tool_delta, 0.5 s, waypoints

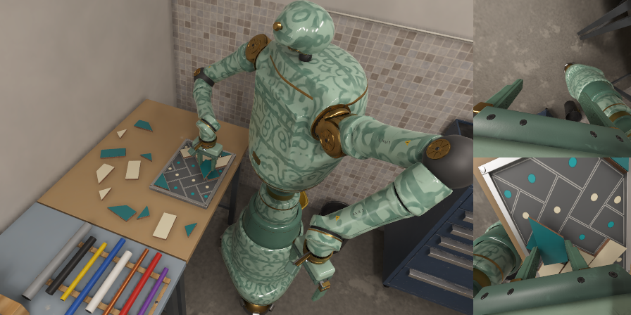R -43 948 930, -1 100 1, -91 -1 43, 49. L 251 811 401, 0 100 0, -38 0 92, 110. Base. Camera 1808, 6 69 72, 100 -8 0

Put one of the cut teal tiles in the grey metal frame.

R610494500501502413490 L500500500500500500500 B500500500
